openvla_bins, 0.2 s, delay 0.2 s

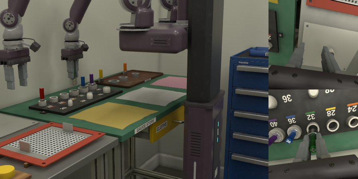R -275 -65 1639, 1 97 24, -51 21 -84, 17. L -403 -18 1253, 2 97 24, -51 22 -83, 44. Base. Camera 1262, -1 -97 -23

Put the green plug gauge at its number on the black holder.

128 131 129 128 128 128 0 128 128 128 128 128 128 120 128 128 128
